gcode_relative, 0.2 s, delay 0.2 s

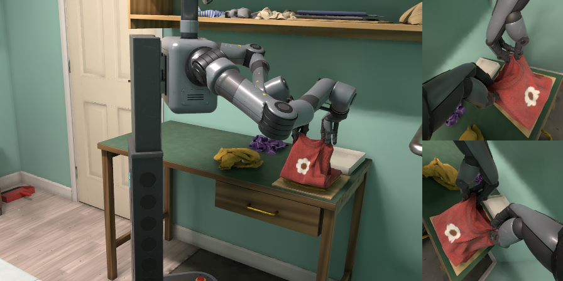R 537 -180 197, 1 -1 -100, 32 95 0, 0, tips 17 46 121, 25 60 125, 6 58 124, -13 53 121. L 461 -96 194, 1 1 -100, -96 -26 -1, 1, tips 19 -40 122, 25 -59 126, 6 -55 124, -13 -50 121. Base. Camera -260 -1503 637, 25 92 -29, 97 -25 3

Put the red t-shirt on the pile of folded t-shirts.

T1 G91 G1 X9.3 Y7.1 Z-9.3
T2 G91 G1 X9.1 Y8.2 Z-9.2 A0.0 B0.0 C0.0 S0.0
